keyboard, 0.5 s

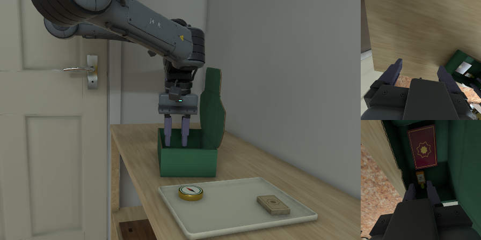R -1 207 761, 0 100 1, 99 0 11, 32. L -18 114 1079, 0 100 0, 36 0 -93, 94. Camera 283, 1 20 98, 100 -5 0

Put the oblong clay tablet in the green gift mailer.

R> d20 r13 s96 i3 q2 j1 z26
